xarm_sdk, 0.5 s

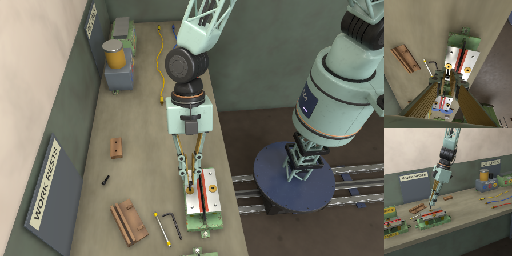R 680 377 136, 2 41 -91, -100 -3 -4, 12. Base. Camera 718 784 849, -7 -64 -77, -100 10 0
arm.set_servo_cartesian([680.2, 377.1, 135.7, -177.8, 24.2, -87.4])
arm.set_gripper_position(56)
base.move(0.0, 0.0, 0.0)

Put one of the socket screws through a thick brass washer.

arm.set_servo_cartesian([681.7, 376.2, 125.6, -180.2, 26.5, -90.0])
arm.set_gripper_position(34)
base.move(0.1, 0.1, 0.0)
